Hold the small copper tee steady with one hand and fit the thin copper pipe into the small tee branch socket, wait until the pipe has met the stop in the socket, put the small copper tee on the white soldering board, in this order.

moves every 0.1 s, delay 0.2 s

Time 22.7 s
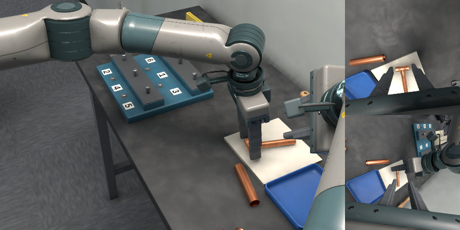C541 R552626390487575565506435576036e515592276 L542662412517599503481500598058e446594424

L496453498
L496467499
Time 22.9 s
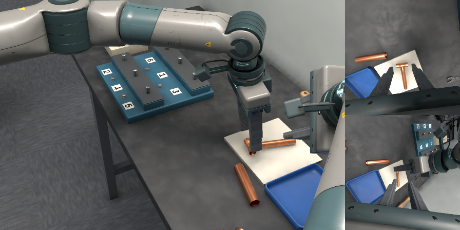C541 R552626390487575565506435576036e515592276 L541654412517599503481500598058e445590425

L497481499
hold
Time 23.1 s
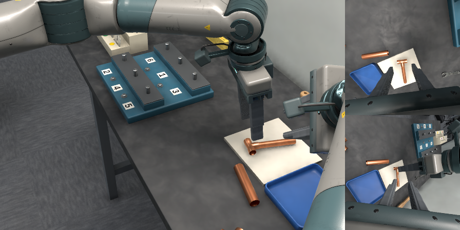C541 R552626390487575565506435576036e515592276 L540646411517598503481500598058e445586425

hold
hold
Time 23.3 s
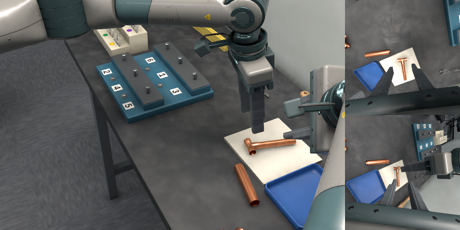C541 R552626390487575565506435576036e515592276 L540642411517599503481500598058e445583425

hold
hold
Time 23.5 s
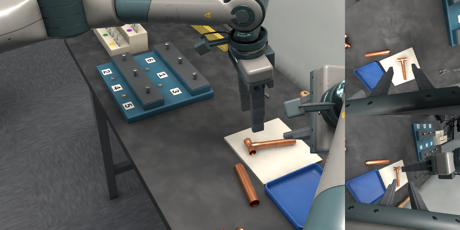C541 R552626390487575565506435576036e515592276 L540642411517599503481500598058e445583425

hold
hold
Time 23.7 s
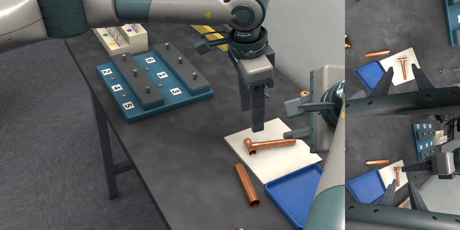C541 R552626390487575565506435576036e515592276 L540642411517599503481500598058e445583425

hold
hold
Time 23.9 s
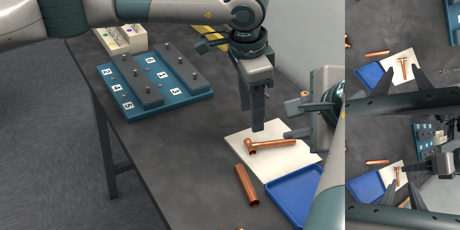C541 R552626390487575565506435576036e515592276 L540642411517599503481500598058e445583425

hold
hold
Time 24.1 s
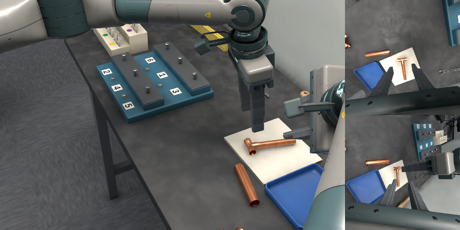C541 R552626390487575565506435576036e515592276 L540642411517599503481500598058e445583425

hold
hold
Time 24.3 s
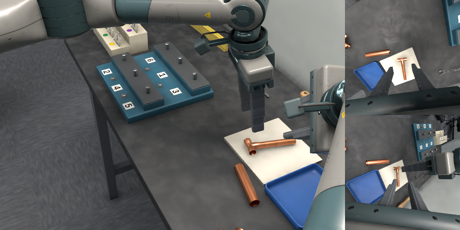C541 R552626390487575565506435576036e515592276 L540642411517599503481500598058e445583425

hold
hold
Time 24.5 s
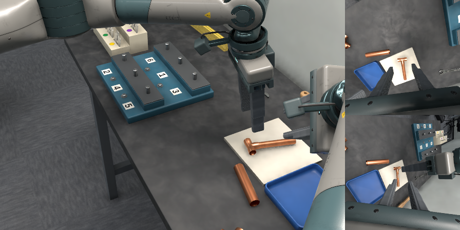C541 R552626390487575565506435576036e515592276 L540642411517599503481500598058e445583425

hold
hold
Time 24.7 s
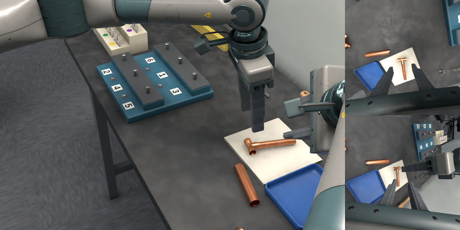C541 R552626390487575565506435576036e515592276 L540642411517599503481500598058e445583425

done
